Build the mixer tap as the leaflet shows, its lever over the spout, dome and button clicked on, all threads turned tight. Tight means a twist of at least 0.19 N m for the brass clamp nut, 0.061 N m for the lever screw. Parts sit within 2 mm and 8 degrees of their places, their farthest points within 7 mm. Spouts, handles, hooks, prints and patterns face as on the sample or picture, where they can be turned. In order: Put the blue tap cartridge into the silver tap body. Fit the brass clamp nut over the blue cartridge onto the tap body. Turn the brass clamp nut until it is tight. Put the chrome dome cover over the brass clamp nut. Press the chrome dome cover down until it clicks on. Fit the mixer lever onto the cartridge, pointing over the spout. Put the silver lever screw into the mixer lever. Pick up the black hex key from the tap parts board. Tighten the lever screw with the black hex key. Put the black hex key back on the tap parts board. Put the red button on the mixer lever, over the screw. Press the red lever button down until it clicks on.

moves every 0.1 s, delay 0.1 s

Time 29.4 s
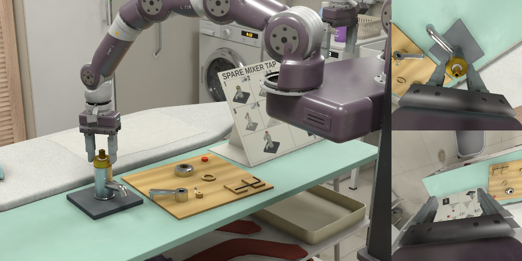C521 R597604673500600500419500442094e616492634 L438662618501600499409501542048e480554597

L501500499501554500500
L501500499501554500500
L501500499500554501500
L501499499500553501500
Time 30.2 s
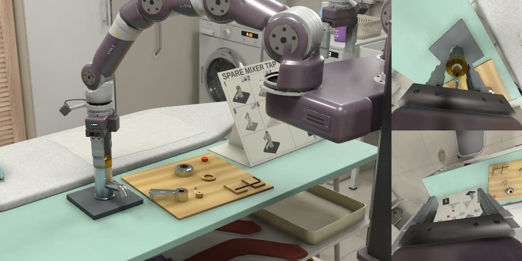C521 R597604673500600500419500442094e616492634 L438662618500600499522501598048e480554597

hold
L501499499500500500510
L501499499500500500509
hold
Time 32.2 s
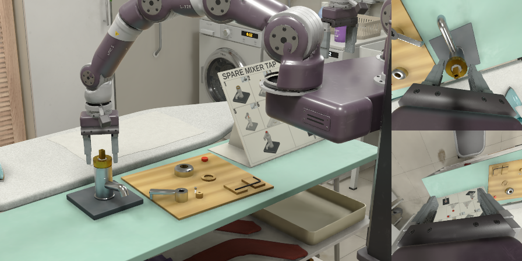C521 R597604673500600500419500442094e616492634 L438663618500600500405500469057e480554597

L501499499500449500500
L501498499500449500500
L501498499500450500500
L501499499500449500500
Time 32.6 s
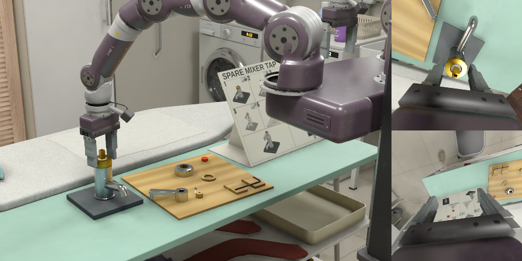C521 R597604673500600500419500442094e616492634 L438662618500600500445500417057e480554596

L502499500500449500500
L502499500500449500500
L501499499500449500500
L501499499500449500500
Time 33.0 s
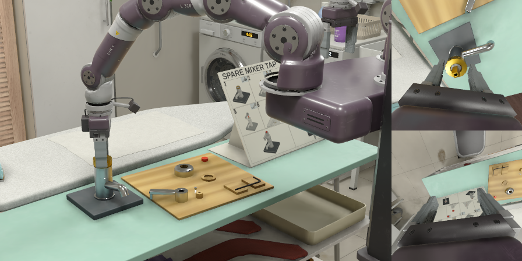C521 R597604673500600500419500442094e616492634 L438662618500600500518500402057e480554597

L502499499500450500500
L502499500500451500500
L501499500500459500500
L501499500500469500500
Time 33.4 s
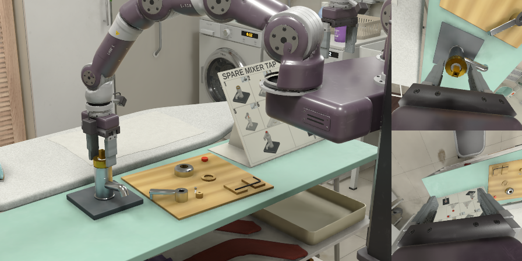C521 R597604673500600500419500442094e616492634 L438662617500600500581500441057e481554597

L501499499501483500500
hold
hold
L502499500
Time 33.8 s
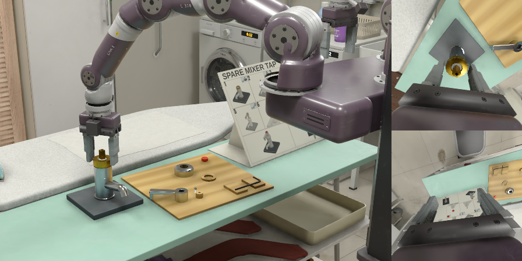C521 R597604673500600500419500442094e616492634 L438662617500600501595500468057e480554596

hold
hold
L501499499500500500460
L501499499500500500460
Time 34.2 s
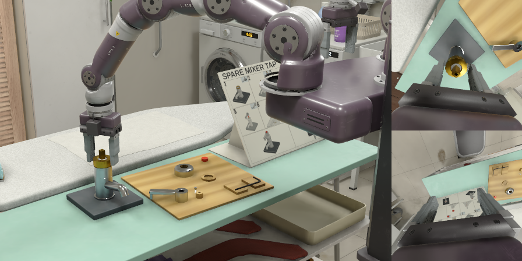C521 R597604673500600500419500442094e616492634 L438663618500600501594500467057e480554596

L502499499499500500460
L502499499499500500490
L502499499500506500490
Re500501501 L502499499500518500490e497498501
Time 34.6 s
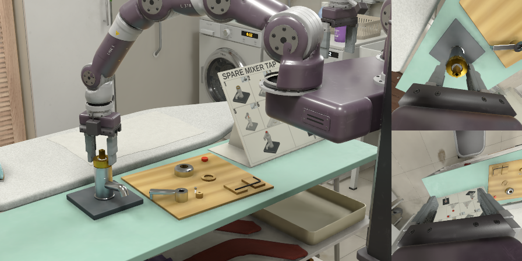C521 R597604673500600500419500442094e616492634 L438663618499600500594501467048e481554597

L502499499500531500500
L502499499500542500500
L502499499500548500500
L502499499500550500500
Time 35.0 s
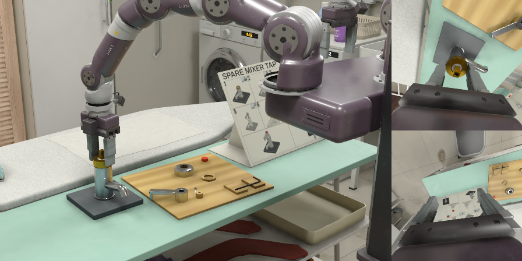C521 R596604673500600500419500442094e616492634 L437663618500600500572501431048e480553597

L502499499500551500500
L502499499500551500500
L502499498500551500500
L502499498500551500500
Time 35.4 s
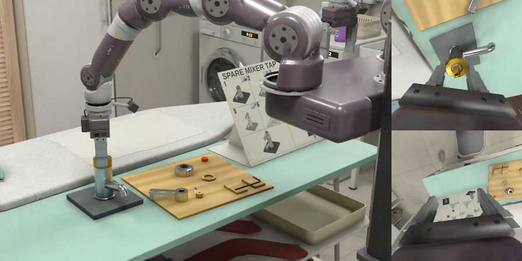C521 R597604673500600500419500442094e617492634 L437663618500600500505500400048e480553597

L502499498500551500500
L502499498500551500500
L502499498500551500500
L502499498500551500500
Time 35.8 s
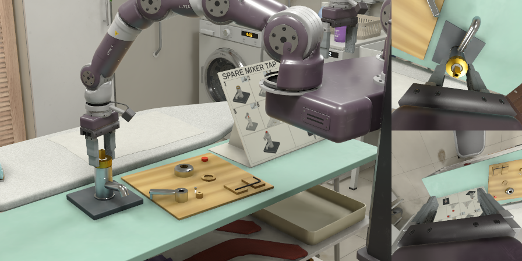C521 R597604673500600500419500442094e617492634 L437663618500600500427500431048e480554597

L502499498500551500500
L501499498500551500500
L501499498500551500500
L501499498500551500500
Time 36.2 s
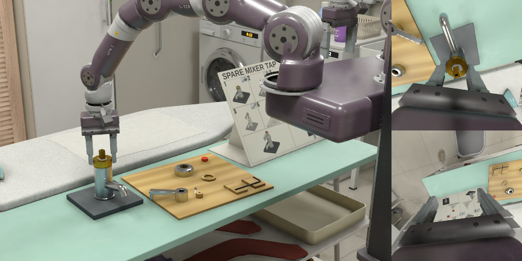C521 R597604673500600500419500442094e617492634 L438663618500600500400500491048e480554597

L501499498500551500500
L501499498500551500500
L501499498500551500500
L501499498500551500500
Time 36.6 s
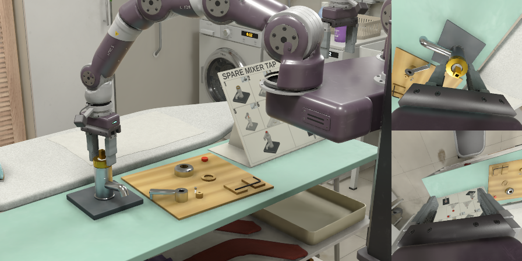C521 R597604673500600500419500442094e616492634 L438663618501600500429501570048e480554597

L501499498500551501500
L501499498500551501500
L501499499500546500500
L501499499500537500500
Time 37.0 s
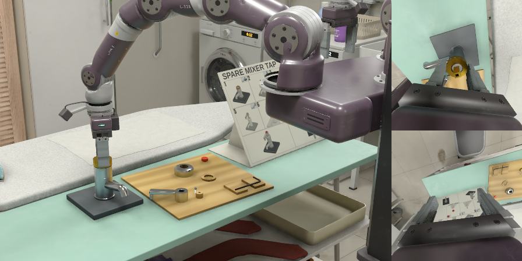C521 R597604673500600500419500442094e616492634 L438663618500600499487501599048e480554597

L501499499500524500500
hold
L501499499500502500500
hold
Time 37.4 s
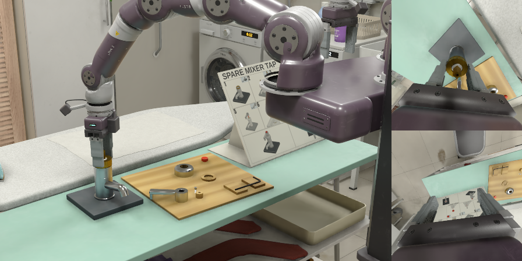C521 R597604673500600500419500442094e616492634 L438663618500600499525501597048e480554597

hold
L501499499500500500510
L501499499500500500509
hold
hold
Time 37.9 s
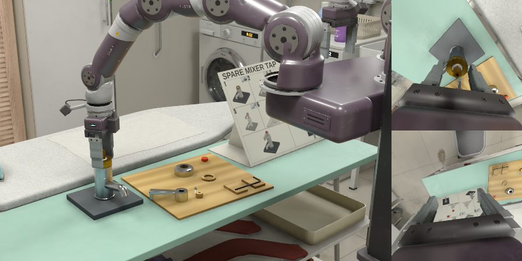C521 R597604673500600500419500442094e616492634 L438663618500600499525501597057e480554597

L501498500500494500500
L501498500500483500500
L501499500500470501500
L501499500500458501500
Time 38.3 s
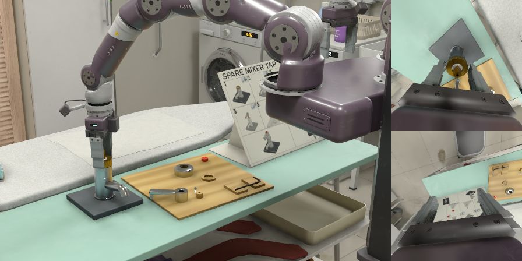C521 R597604673500600500419500442094e616492634 L438663618500600499507501600057e480554597

L501499500500451500500
L501499499500449500500
L500499499500449500500
L500498500500450500500
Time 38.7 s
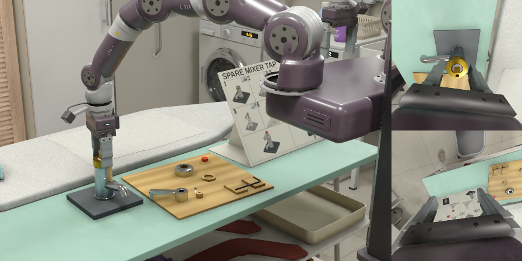C521 R597604673500600500419500442094e616492634 L438663618500600499447501585057e480554597

L501499500500449500500
L501499499500449500500
L501499499500449500500
L501498500500449500500
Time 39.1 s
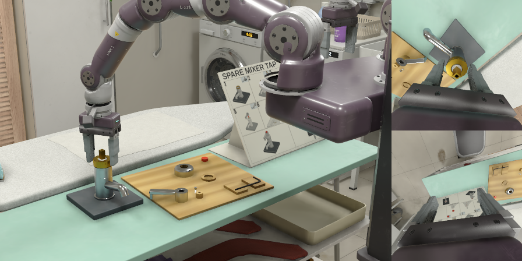C521 R597604673500600500419500442094e616492634 L438663618500600500403500524057e480554597

L501499500500449500500
L501499499500449500500
L501499499500449500500
L501499499500449500500
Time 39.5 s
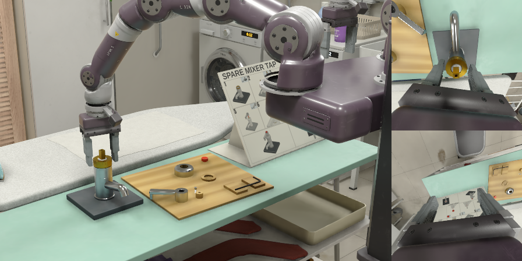C521 R597604673500600500419500442094e616492634 L438663618500600500419500441057e480554597

L502499499500449500500
L502498499500449500500
L501498500500449500500
L501499500500449500500
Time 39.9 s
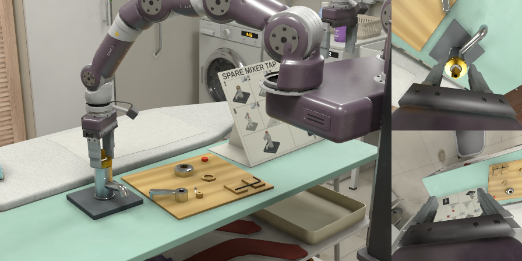C521 R597604673500600500419500442094e616492634 L438663617500600500474500403057e480554597

L501499499500449500500
L501499499500450500500
L501499499500449500500
L502499500500449500500
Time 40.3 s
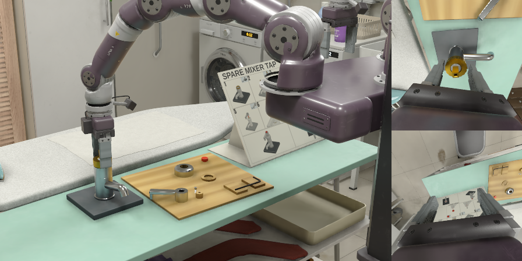C521 R597604673500600500419500442094e616492634 L438663617500600500549500413057e480554597

L502498500500455500500
L501498500500464500500
L501499499500476501500
hold
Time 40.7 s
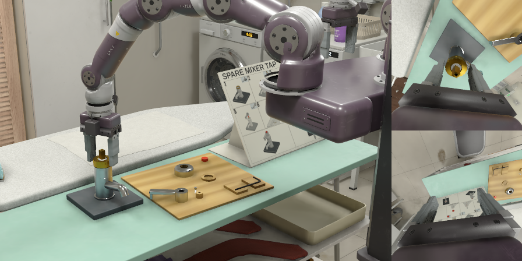C521 R597604673500600500419500442094e616492634 L438663617500600500592500462057e480554597

L501499500500498500500
hold
hold
L501498499501500500460
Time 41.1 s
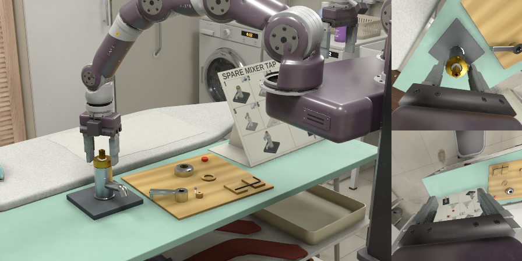C521 R597604673500600500419500442094e616492634 L438663617500600500596500471057e480554597

L501498499501500500460
L502499499500501500460
L502499499499501500490
L502499499500506500490
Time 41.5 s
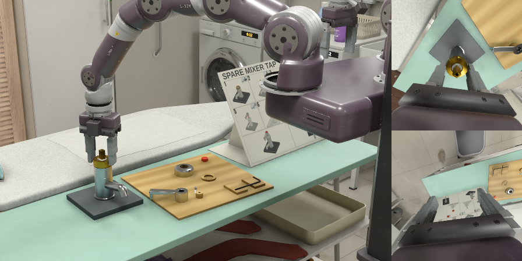C521 R597604673500600500419500442094e616492634 L438663618500600500595501470048e480554596

L502499499500517500490
L502499499500531500500
L502499499500542500500
L502499499500549500500
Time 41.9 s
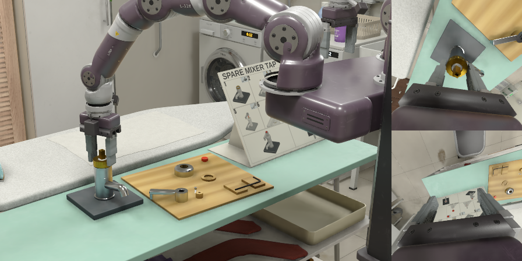C521 R597604673500600500419500442094e616492634 L438663618500600500580501440048e480554596

L502499499500551500500
L502499499500552500500
L502499499500552500500
L502499499500552500500
